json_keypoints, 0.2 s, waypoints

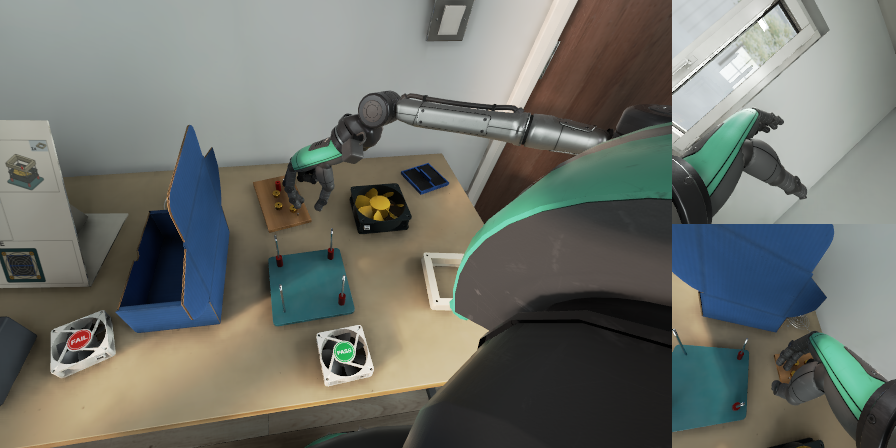R 459 -303 124, -8 12 -99, 81 58 1, 23, tips 15 28 124, 23 66 126, 7 66 125, -10 40 66, -22 39 59. L 407 435 742, 99 -7 14, -3 -96 -27, 96, tips 15 12 123, 21 -106 124, 4 -106 125, -13 -107 122, -28 -104 102. Base. Head -39 46. Camera 88 -51 566, 50 -44 -75, -63 -78 4
{"right": {"points": [468.1, -317.4, 242.6, 441.3, -315.3, 123.6, 476.5, -290.1, 124.0], "thumb": [15.2, 27.5, 124.5], "index": [23.3, 66.0, 125.6], "middle": [6.6, 65.8, 125.5], "ring": [-9.6, 40.5, 65.9], "little": [-21.6, 39.4, 59.5]}, "left": {"points": [288.1, 444.2, 724.5, 404.8, 379.6, 726.1, 408.4, 491.2, 757.6], "thumb": [15.1, 12.0, 123.1], "index": [21.1, -105.7, 124.2], "middle": [4.0, -106.2, 125.3], "ring": [-12.6, -106.9, 121.5], "little": [-28.1, -104.4, 102.2]}, "base": [0.0, 0.0, 0.000], "head": [-0.678, 0.799]}

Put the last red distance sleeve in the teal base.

{"right": {"points": [559.9, -337.7, 216.3, 533.9, -331.2, 97.3, 574.1, -313.5, 97.6], "thumb": [15.3, 27.0, 124.8], "index": [23.4, 65.2, 125.6], "middle": [6.6, 66.5, 125.7], "ring": [-9.6, 40.5, 66.1], "little": [-21.4, 39.5, 59.5]}, "left": {"points": [288.9, 444.9, 723.9, 405.6, 380.5, 725.9, 408.9, 492.0, 757.7]}, "base": [0.2, -0.1, 0.000]}
